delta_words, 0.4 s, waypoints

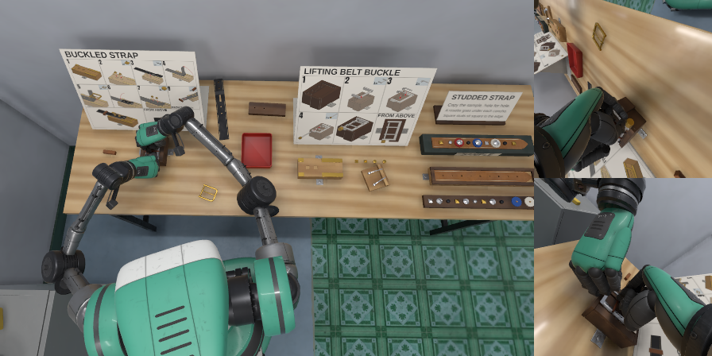R -396 1083 420, -25 97 -5, -95 -26 -19, 0, tips 21 44 80, 17 50 125, 6 43 74, -10 40 66, -22 39 60. L -407 1094 377, -30 72 62, -92 -40 2, 0, tips 8 -45 117, 17 -57 123, 6 -44 74, -10 -40 66, -21 -39 60. Base. Camera 1149, 1 96 28, 100 -1 0

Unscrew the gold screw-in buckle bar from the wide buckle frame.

R left 1 down 3 away 2 tipaway 0t500500500i499505501m500500501r500500500l500499500 L left 3 down 3 near 1 ccw 1 tipleft 19 open 40t511524507i491458500m500500500l500500500 B500501501
